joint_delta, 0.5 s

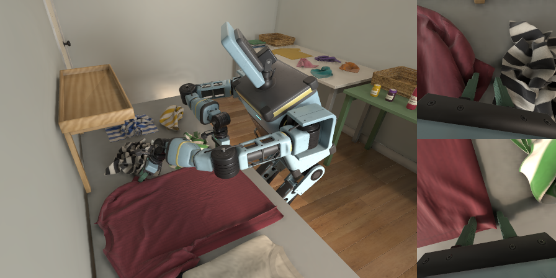R joints 112 23 -98 134 77 -87 103, 301 -58 814, -1 1 -100, 14 -99 -1, 44. L joints 112 6 -96 63 57 -56 54, 707 -11 818, 56 -15 -81, -25 -97 1, 34. Torso joints 362. Base. Camera 673 908 1611, -25 -79 -56, -95 30 0

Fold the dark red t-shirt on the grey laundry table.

R501486494492498506508469 L497505500501498504498474 T501 B500500500
